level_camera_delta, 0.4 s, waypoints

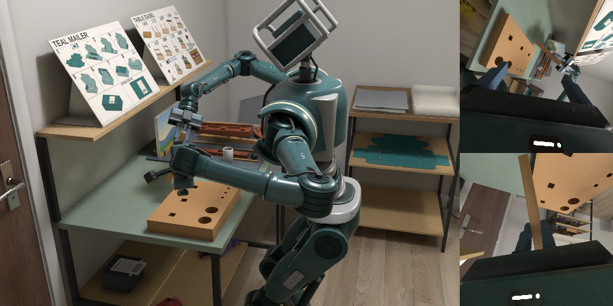R -187 619 1529, -19 70 -69, 94 33 6, 19. L -155 563 1203, -20 49 85, -10 -87 48, 110. Base. Camera 835, -1 39 92, 100 3 0

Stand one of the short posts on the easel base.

R486494343473535468482 L500500500500500500500
